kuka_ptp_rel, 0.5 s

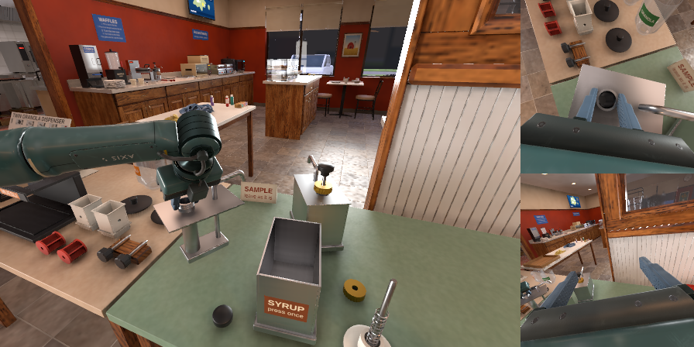R joints 40 67 41 129 -96 90 19, 337 -380 511, 98 20 -7, 20 -98 7, 110. L joints 107 44 -98 106 -108 102 106, 513 264 215, 35 42 -84, 75 -66 -1, 35. Torso joints 278. Base. Head 11 26. Camera 120 18 497, 88 17 -44, 19 -98 0

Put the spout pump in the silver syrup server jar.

R: PTP_REL {A1 -0.07, A2 -0.12, A3 0.07, A4 0.08, A5 -0.05, A6 0.06, A7 -0.03}
L: PTP_REL {A1 3.16, A2 2.75, A3 3.72, A4 3.02, A5 1.97, A6 -5.88, A7 -17.98}
L: GRIP(0.0)
